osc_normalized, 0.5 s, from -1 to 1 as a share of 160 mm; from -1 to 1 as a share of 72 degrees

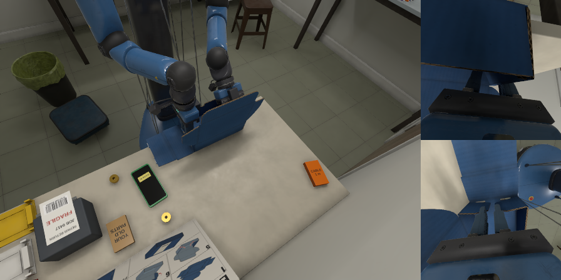R 423 -103 865, 7 0 -100, -100 -1 -7, 18. L 457 90 844, 71 3 -70, 0 100 4, 37. Base. Camera 773 -260 1453, -40 30 -87, 51 86 6

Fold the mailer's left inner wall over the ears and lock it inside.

[0.000, 0.000, 0.000, 0.000, 0.000, 0.000, 0.52, -0.003, 0.071, -0.012, 0.094, 0.002, 0.004, 0.42, 0.000, -0.001, -0.001]
